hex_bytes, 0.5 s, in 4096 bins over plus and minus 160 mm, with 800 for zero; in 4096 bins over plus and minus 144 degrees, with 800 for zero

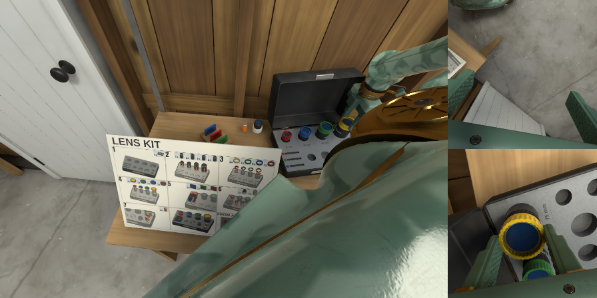R 446 531 495, 0 100 0, 5 0 -100, 49. L -414 317 -12, 0 100 -1, -91 0 -42, 110. Base. Head -42 55. Camera 1443, 0 82 57, 100 0 0

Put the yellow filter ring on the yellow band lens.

80E8088017FD7FFB56A33800800800800800800000800800800800800
